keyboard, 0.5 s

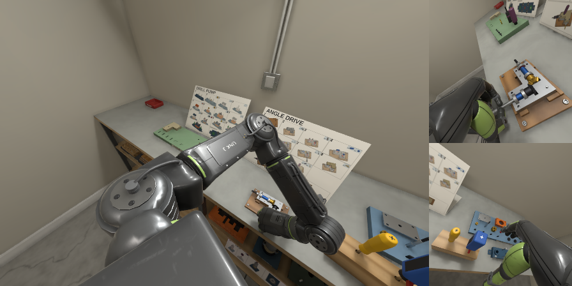R 465 282 5, 0 100 0, 82 0 57, 96, tips 15 -12 123, 21 106 124, 4 106 125, -13 107 122, -28 104 102. L 195 575 215, 6 99 9, 81 1 -59, 0, tips 18 -35 106, 19 -53 108, 7 -45 62, -10 -43 56, -22 -42 51. Base. Head 55 40. Camera 597, 0 64 77, 100 0 0

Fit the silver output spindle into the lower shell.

L> d9 w13
